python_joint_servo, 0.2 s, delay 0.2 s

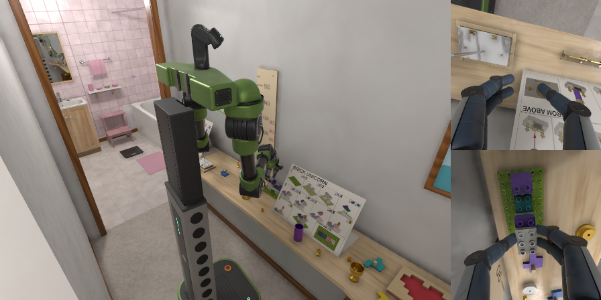R joints -41 10 88 -20 -66 -146, 484 85 950, -4 0 -100, -99 -17 4, 25, tips 0 -21 144, 12 22 146, -12 22 146. L joints 66 18 90 -24 -75 -143, 262 738 1023, 0 0 -100, -25 97 0, 37, tips 0 28 146, 12 -27 147, -12 -27 146. Torso joints 784. Base. Camera -403 -953 1893, 42 77 -47, 86 -50 -5
right.servo_j([-0.708, 0.183, 1.534, -0.345, -1.152, -2.549])
right.gripper.move(0.025)
right.move_thumb(0.000, -0.021, 0.144)
right.move_index(0.012, 0.022, 0.146)
right.move_middle(-0.012, 0.022, 0.146)
left.servo_j([1.153, 0.312, 1.563, -0.426, -1.316, -2.487])
left.gripper.move(0.037)
left.move_thumb(0.000, 0.028, 0.146)
left.move_index(0.012, -0.027, 0.147)
left.move_middle(-0.012, -0.027, 0.146)
torso.move(0.784)
base.move(0.000, 0.000, 0.000)

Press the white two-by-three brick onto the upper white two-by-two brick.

right.servo_j([-0.706, 0.181, 1.498, -0.350, -1.115, -2.536])
right.gripper.move(0.011)
right.move_thumb(0.000, 0.001, 0.135)
right.move_index(0.012, 0.000, 0.137)
right.move_middle(-0.012, -0.001, 0.137)
left.servo_j([1.151, 0.314, 1.560, -0.428, -1.315, -2.486])
